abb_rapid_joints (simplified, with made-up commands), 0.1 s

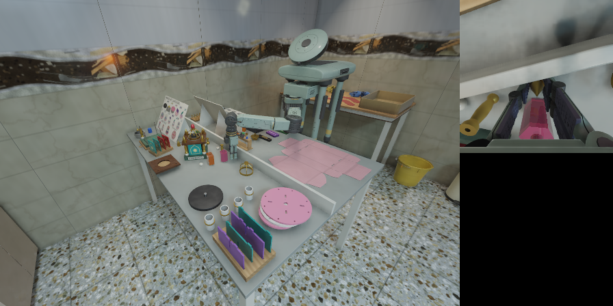R joints -42 94 84 85 86 96 152, 801 -6 21, 0 -1 -100, 26 97 -1, 23. Torso joints 574. Base. Camera 1433 839 663, -51 -70 -51, -79 61 -4
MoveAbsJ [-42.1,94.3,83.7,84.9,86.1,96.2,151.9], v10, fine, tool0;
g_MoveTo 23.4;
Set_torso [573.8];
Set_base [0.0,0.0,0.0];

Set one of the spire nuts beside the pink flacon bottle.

g_MoveTo 38.6;
Set_base [-0.2,0.2,0.0];
